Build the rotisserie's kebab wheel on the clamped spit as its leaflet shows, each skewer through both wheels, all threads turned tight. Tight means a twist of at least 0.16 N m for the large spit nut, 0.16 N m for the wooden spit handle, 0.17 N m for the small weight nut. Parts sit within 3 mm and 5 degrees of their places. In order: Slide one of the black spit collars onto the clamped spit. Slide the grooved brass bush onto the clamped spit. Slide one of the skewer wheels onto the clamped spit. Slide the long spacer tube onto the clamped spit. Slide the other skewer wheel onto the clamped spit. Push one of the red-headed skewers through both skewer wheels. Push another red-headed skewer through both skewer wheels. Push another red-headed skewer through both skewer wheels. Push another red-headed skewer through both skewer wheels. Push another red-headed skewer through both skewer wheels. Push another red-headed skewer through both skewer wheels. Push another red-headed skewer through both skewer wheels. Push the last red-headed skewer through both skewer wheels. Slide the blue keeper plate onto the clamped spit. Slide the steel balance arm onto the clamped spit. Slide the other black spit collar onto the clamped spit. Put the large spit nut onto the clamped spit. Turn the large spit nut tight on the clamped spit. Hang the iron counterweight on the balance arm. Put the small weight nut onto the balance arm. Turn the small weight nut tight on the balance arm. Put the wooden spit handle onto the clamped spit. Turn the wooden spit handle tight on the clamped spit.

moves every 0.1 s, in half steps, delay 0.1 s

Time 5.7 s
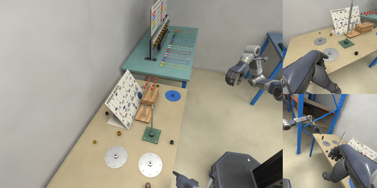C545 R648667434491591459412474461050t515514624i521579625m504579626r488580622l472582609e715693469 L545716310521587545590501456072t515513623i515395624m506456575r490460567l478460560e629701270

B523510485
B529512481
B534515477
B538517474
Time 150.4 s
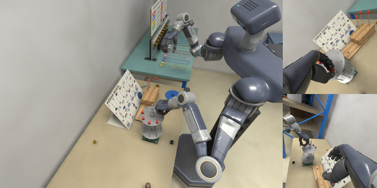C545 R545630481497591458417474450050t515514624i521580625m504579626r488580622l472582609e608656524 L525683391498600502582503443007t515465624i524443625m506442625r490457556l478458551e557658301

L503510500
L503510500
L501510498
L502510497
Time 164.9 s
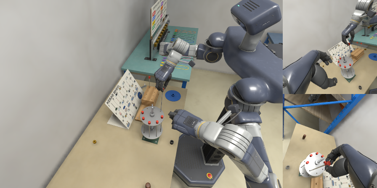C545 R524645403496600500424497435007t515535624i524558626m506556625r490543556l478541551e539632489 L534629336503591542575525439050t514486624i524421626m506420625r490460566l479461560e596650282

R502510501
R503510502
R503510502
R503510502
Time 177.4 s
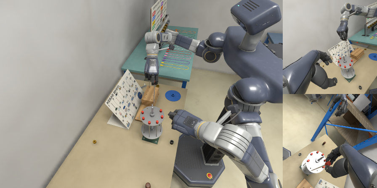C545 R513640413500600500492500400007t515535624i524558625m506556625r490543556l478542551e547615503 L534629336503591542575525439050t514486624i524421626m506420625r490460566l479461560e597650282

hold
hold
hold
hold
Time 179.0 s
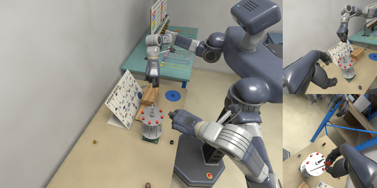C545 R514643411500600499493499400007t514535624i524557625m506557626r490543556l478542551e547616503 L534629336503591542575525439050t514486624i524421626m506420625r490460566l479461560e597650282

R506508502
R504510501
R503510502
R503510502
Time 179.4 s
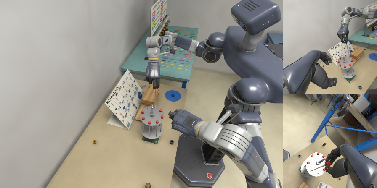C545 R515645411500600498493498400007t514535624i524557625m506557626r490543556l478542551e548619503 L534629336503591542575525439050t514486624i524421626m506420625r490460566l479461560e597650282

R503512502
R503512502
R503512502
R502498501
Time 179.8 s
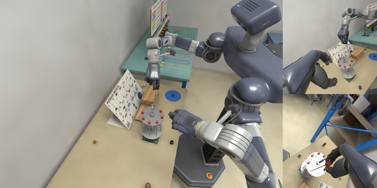C545 R515647411500600498493498400007t514535624i524557625m506556625r490543556l478542551e548620504 L534629336503591542575525439050t514486624i524421626m506420625r490460566l479461560e597650282

hold
hold
hold
hold
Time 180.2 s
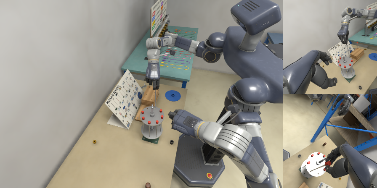C545 R514647411500600498493498400007t514535624i524557625m506557626r490543556l478542551e548620503 L534629336503591542575525439050t514486624i524421626m506420625r490460566l479461560e597650282

hold
R502484504
R500468503t502514496i498490497m500493497
R496466502500500503500
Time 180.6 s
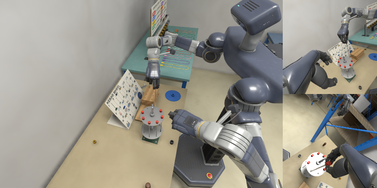C545 R514645411500600498493498400007t514535624i524557625m506557626r490543556l478542551e548619503 L534629336503591542575525439050t514486624i524421626m506420625r490460566l479461560e597650282

R492472501
R494484501
hold
hold
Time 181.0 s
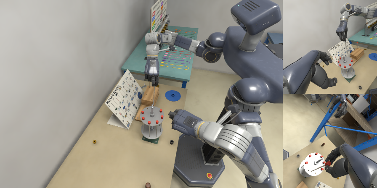C545 R513640411499600499493499400007t514534624i523557626m506556626r490543556l478542551e547617502 L534629336503591542575525439050t514486624i524421626m506420625r490460566l479461560e597650282

hold
R506504502
R506508502
R506508502497500500500
R506508502
R509510502498500499500e503506505
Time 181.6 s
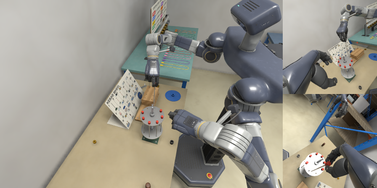C545 R513642411499600498493498400007t514534624i523557626m506556626r490543556l478542551e547618503 L534629336503591542575525439050t514486624i524421626m506420625r490460566l479461560e597650282

R509510502498500499500e505500507
R509510502e503508505
R506510502e503508505
R504510501e500506500
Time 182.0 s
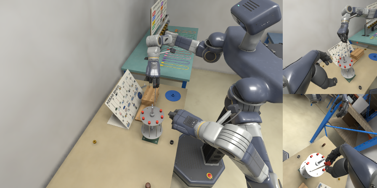C545 R515644411499600497493497400007t514534624i523557626m506556626r490543556l478542551e548619504 L534629336503591542575525439050t514486624i524421626m506420625r490460566l479461560e597650282

R503510502
R503510502
R502510501
R502510501
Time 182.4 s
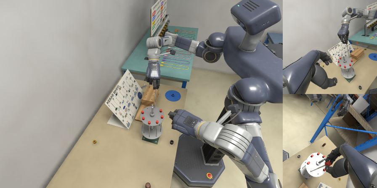C545 R515647411499600497493497400007t514534624i523557626m506556626r490543556l478542551e548621504 L534629336503591542575525439050t514486624i524421626m506420625r490460566l479461560e597650282

R503510502t503515495i498491496
R503510502
R502508501
hold
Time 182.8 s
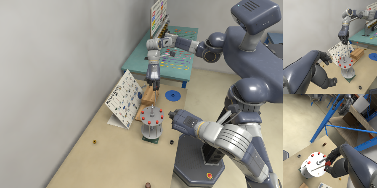C545 R515649411499600497493497400007t514534624i523557625m506556625r490543556l478542551e548622504 L534629336503591542575525439050t514486624i524421626m506420625r490460566l479461560e597650282

hold
R503518502
R502538501
R502554501e505526504
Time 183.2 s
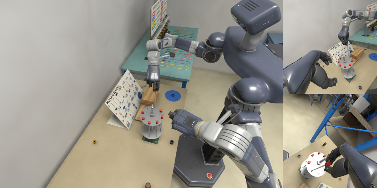C545 R515653411499600497493497400007t515534624i523557625m506556625r490543556l478542551e549625505 L534629336503591542575525439050t514486624i524421626m506420625r490460566l479461560e597650282

R502566501e508532506
R503572502e509540505
R504570501e507538501
R502566501e509536502
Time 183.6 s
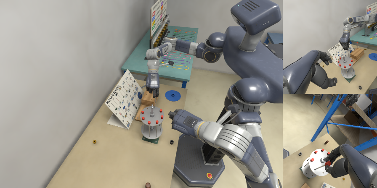C545 R515665411499600497493497400007t515534624i523557625m506556625r490543556l478542551e550631506 L534629336503591542575525439050t514486624i524421626m506420625r490460566l479461560e597650282

R502560501e509534502
R503546502e507526501
R503530502e504518498
Re501508498
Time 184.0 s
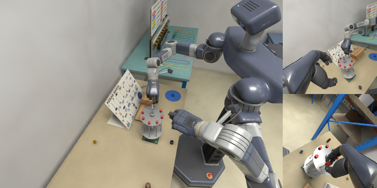C545 R515679411499600497493497400007t515534624i523557625m506556625r490543556l478542551e552638506 L534629336503591542575525439050t514486624i524421626m506420625r490460566l479461560e597650282

R502502501
hold
hold
R504502501
R504506501
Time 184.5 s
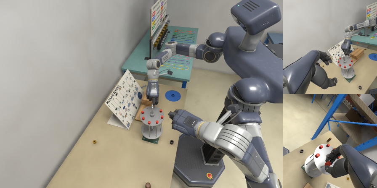C545 R514680411499600497493497400007t515534624i523557625m506556625r490543556l478542551e552639506 L534629336503591542575525439050t514486624i524421626m506420625r490460566l479461560e597650282

R502508501
R502510501502500501500
R503510502
R504510501
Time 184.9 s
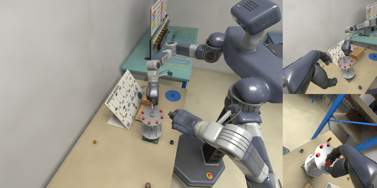C545 R515683411499600498493497400007t515534624i523557625m506556625r490543556l478542551e552640506 L534629336503591542575525439050t514486624i524421626m506420625r490460566l479461560e597650282

R502510501
R502510501
R502510501
R502510501
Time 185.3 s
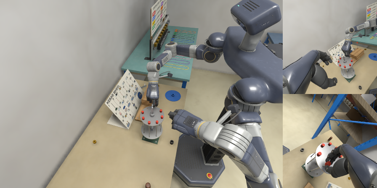C545 R515685411499600498493497400007t515534624i523557625m506556625r490543556l478542551e552641505 L534629336503591542575525439050t514486624i524421626m506420625r490460566l479461560e597650282

R503510502
R503510502
R502510501
R502510501e498498499
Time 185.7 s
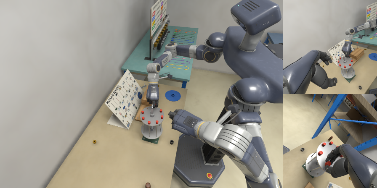C545 R515687411499600498493497400007t515534624i523557625m506556625r490543556l478542551e553643505 L534629336503591542575525439050t514486624i524421626m506420625r490460566l479461560e597650282

R504510501
R503510502
R502510501
R502510501
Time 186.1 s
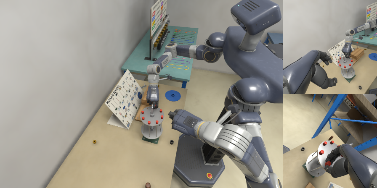C545 R515690411499600498493497400007t515534624i523557625m506556625r490543556l478542551e553643505 L534629336503591542575525439050t514486624i524421626m506420625r490460566l479461560e597650282

R503508500
hold
hold
Rt501512496i499492497m500495498
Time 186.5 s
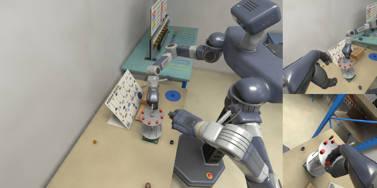C545 R515692411499600498493497400007t515534624i523557625m506556625r490543556l478542551e553644505 L534629336503591542575525439050t514486624i524421626m506420625r490460566l479461560e597650282

R503496502t500505499i499496499m500498499
Rt500499500i500501500m500501500
R503492502t500498500i499502500m500502500
R502474504t500497500i500503500m500503500
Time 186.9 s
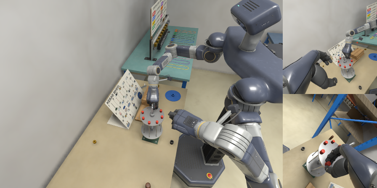C545 R515691411499600498493497400010t514533624i524559626m506557626r490543556l478542551e553644505 L534629336503591542575525439050t514486624i524421626m506420625r490460566l479461560e597650282

R503458510t500497500i500504500m500504500
R501454537500502500500t501491500i500510500m500512500r500500503l500500502
R500460567501506498500r500499504l500499503e531480538
R499480594501508498500t501495500r500497504l501498506e551486551
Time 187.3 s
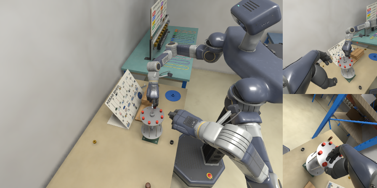C545 R515684414499600498492498400020t514529624i524564626m506563626r490542557l478542551e555641508 L534629336503591542575525439050t514486624i524421626m506420625r490460566l479461560e597650282

R497500610500508500500r500498505e566500552
R497510616500508500500i500501500r500499505l500500503
R497510616501508498500l500500502
R497508613503510500500r500500502l500500502e566508532
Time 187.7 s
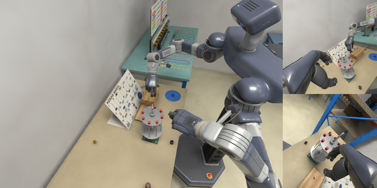C545 R514683437499600498486498401032t515524624i523570626m506570626r490540563l479540557e569641519 L534629336503591542575525439050t514486624i524421626m506420625r490460566l479461560e597650282

R497508613503510500500r500500502e560500527
R496508614501508498500e552500521
R496508614501508498500l500499501e546500516
R497508613503508500500e541500512
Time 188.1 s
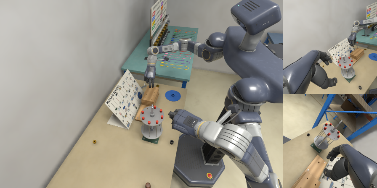C545 R513685462499600499479498402032t515524624i523570626m506570626r490540566l479540559e583642525 L534629336503591542575525439050t514486624i524421626m506420625r490460566l479461560e597650282

R497508613503510500500e534498509
R497508613501510498500e525496507
R498508608501508498500e516494505
R498508596503506500500e508494503
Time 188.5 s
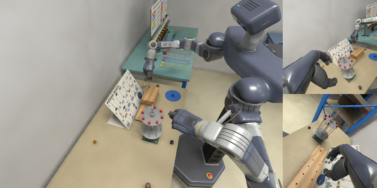C545 R512687487500600499472499404032t515524624i523570626m506570626r490540566l478539560e591642527 L534629336503591542575525439050t514486624i524421626m506420625r490460566l479461560e597650282

R499506578503506500500e503492502
R499502556
R500500538500504500500
R501500518
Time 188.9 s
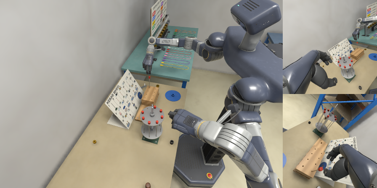C545 R511688506500600500468500405032t515524624i523570626m506570626r490540566l478539560e592641528 L534629336503591542575525439050t514486624i524421626m506420625r490460566l479461560e597650282

R502500504
hold
hold
hold
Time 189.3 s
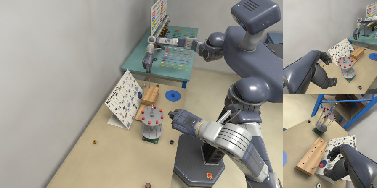C545 R511688508500600500467500406032t515524624i523570626m506570626r490540566l478539560e592641528 L534629336503591542575525439050t514486624i524421626m506420625r490460566l479461560e597650282

hold
R501500498
hold
R502498497
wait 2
